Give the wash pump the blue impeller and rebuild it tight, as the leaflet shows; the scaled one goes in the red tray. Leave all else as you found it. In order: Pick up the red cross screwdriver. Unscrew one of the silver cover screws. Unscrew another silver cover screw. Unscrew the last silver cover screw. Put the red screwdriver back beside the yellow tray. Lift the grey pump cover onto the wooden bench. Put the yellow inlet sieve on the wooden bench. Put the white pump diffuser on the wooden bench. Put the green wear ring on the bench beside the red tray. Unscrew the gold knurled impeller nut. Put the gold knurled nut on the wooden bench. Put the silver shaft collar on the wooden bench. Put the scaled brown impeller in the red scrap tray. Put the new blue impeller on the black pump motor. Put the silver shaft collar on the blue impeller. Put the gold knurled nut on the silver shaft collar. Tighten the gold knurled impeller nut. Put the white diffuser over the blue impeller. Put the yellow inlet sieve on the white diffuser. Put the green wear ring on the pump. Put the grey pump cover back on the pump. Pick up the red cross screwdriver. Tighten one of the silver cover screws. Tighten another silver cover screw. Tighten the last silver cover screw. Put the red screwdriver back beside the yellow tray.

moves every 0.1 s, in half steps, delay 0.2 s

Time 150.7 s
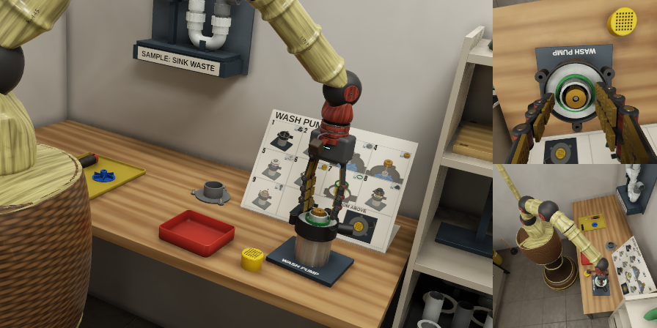C521 R555628536500600500415500553058e475494508

hold
hold
hold
R498496499500500500481
hold
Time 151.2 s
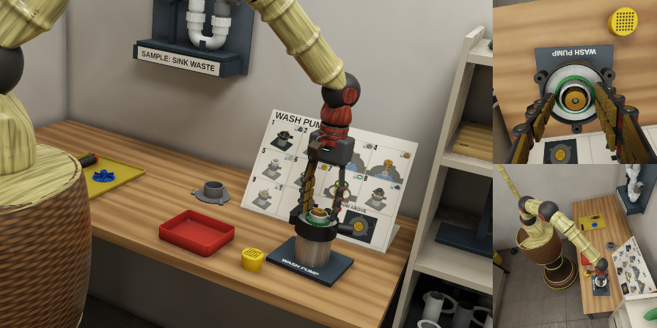C521 R554628536500600500415500553058e475494508

hold
hold
hold
hold
hold
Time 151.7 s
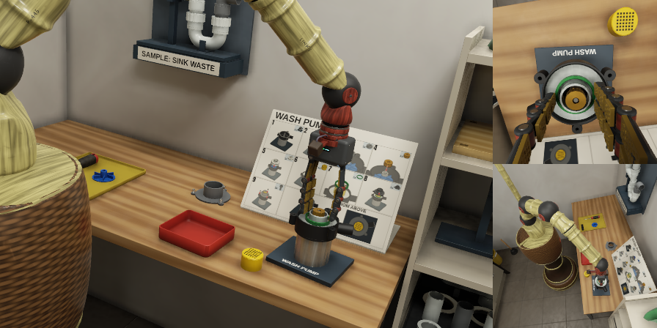C521 R555628536500600500415500553051e476494508

hold
hold
R496496499500500500496
R496486499
R497470498
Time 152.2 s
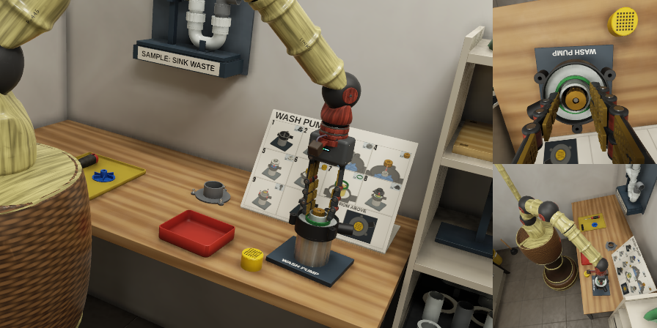C521 R555628536500600500415500553042e476494508

R498452499
R498442499
R497438501
R496438499
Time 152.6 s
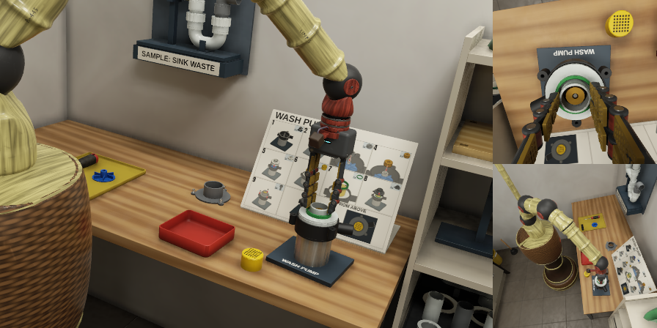C521 R554622536500600500415500553042e474492507

R487446508
R473456525
R450472548
R428488569
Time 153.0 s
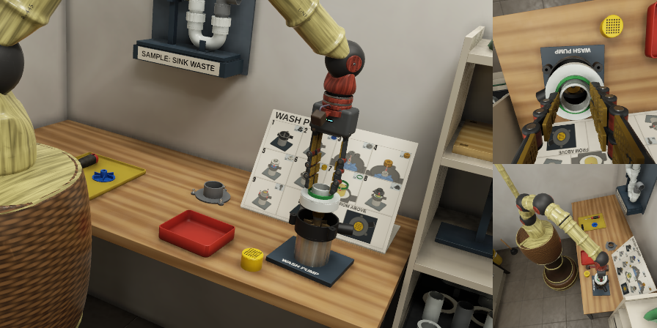C521 R553610537500600500415500553042e470485506

R414516579
R413542581
R422564575
R426578568
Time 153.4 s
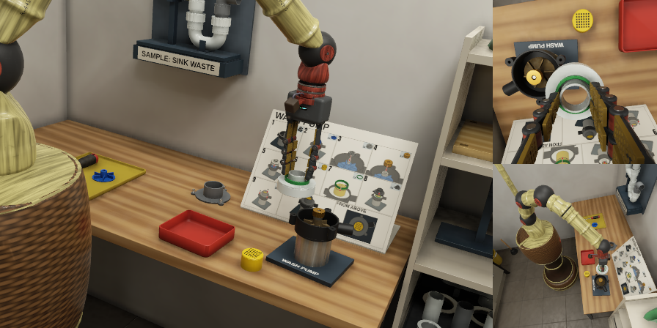C521 R539611552500600500415501553042e462481512

R430586566
R428588565
R434582561
R439572553
